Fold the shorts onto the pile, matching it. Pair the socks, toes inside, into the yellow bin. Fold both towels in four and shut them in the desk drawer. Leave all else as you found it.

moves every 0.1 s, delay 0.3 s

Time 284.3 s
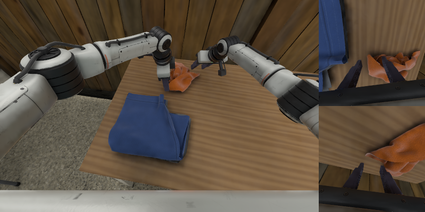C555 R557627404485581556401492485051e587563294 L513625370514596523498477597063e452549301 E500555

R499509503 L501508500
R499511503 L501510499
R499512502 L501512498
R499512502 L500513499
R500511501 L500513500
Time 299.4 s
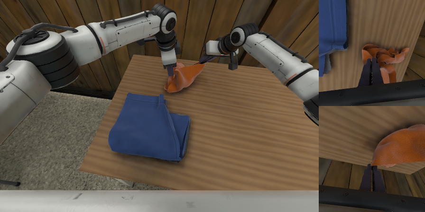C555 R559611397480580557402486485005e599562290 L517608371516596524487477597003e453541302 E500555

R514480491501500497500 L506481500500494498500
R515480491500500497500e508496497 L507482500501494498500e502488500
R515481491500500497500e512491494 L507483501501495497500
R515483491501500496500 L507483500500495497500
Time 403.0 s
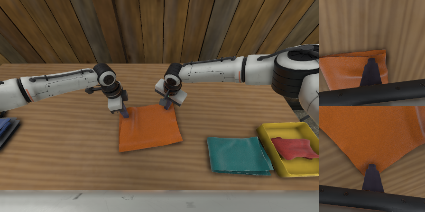C555 R514647349494598518417485554000e574547301 L463647336508600500482502598000e405559287 E500555

R504503500 L501502499
R506503500 L502502498500499500500
R507503501500501498500 L504502497
R508503501 L505502496
R509503501 L507502495
R510502501 L508502495
R510503501 L507502495
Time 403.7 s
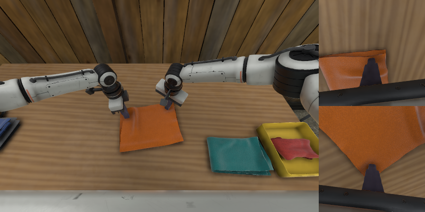C555 R514647349495598518418486555000e575547301 L465647335508600500481501598000e405559287 E500555

R508503501 L506502495
R507503501 L505502496
R506503501 L503502497
L502502498
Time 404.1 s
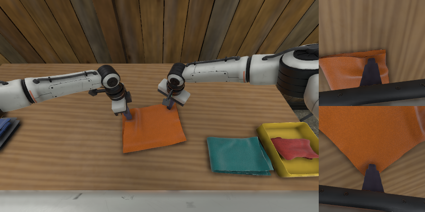C555 R517647349495598518418486555000e577547301 L468647333508600500481501598000e406559288 E500555

hold
hold
R504495501500499499500 L500494499499497500500
R504487500500498499510 L500486499499493501506
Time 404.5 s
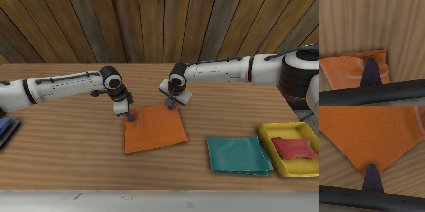C555 R518647349495598518418486555000e578547301 L469647332508600500481501598000e406560288 E500555

R501481499500496499506 L500481500499489501500
R499480496500494498510 L498481501499486500510
R499484489499492498500 L494486502499485500500
R499488480499491497512 L491490503498485500505
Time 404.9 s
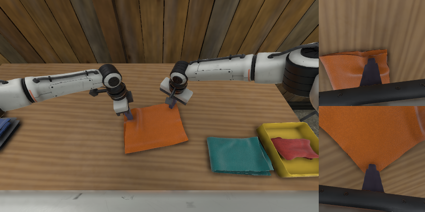C555 R520645349496598518417487554000e579545301 L469644332508600500476502597000e406558288 E500555

R498491472499491497500e507487499 L489493504498485500500
R497493467499491498505e505486499 L486495505498485501506e495495498
R496494465499492498500 L485496506499485501500
R496496464499492497507 L486497506499486500506
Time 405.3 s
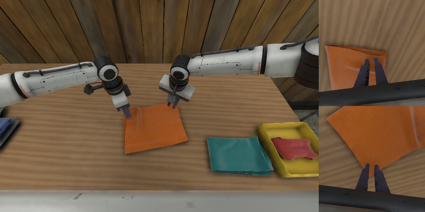C555 R519637344497599517411490544015e582540301 L467638333507600500455504589015e404556288 E500555

R496497464499491497500 L488499505499486500500
R494497466499491498504 L490498505499485501504
R494499471499491498500 L494499504498485501500
R492500475499491497500e491496502 L498500503498485500503
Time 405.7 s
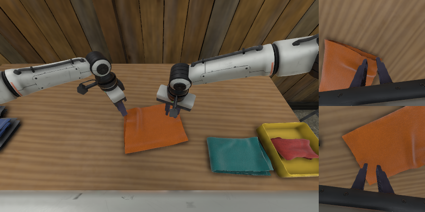C555 R518635329498599516405493532027e584535300 L461636335507600499436505576027e401555286 E500555

R490501478499492497500e486496503 L499501502499485500500e501500501
R487500479499492497503e484499504 L499499503499484501503
R484500480499491498500e481500503 L500499504499484501500e504498502
R481503480499491498500e477502503 L500502502499485501500
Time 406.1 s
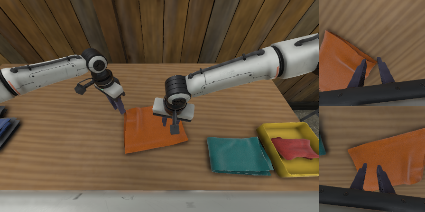C555 R515633316500599515402497518031e582533301 L458635337507600498420506559034e401555286 E500555

R479502481499492498500 L500501502499485500500e501504501
R477499483500492498503 L500498502499485500505
R475501485500492498500 L500500501499485500500
R474503487499492498500 L500502501498484500500
